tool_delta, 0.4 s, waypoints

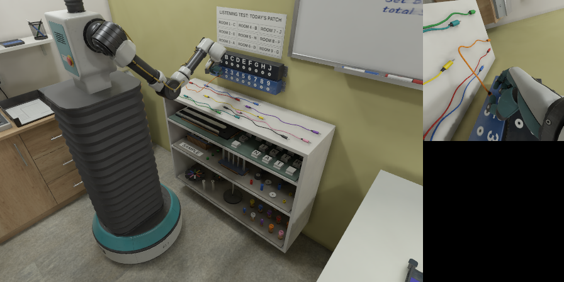R 19 572 1456, 43 80 41, -73 5 68, 7, tips 17 31 106, 18 63 108, 6 43 75, -10 40 66, -22 40 58. Base. Camera 1549, -2 58 81, 100 3 0

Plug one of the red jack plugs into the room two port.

R526444479528505535517t499489502i498510500m500500500r500500499l501499501 B500500500
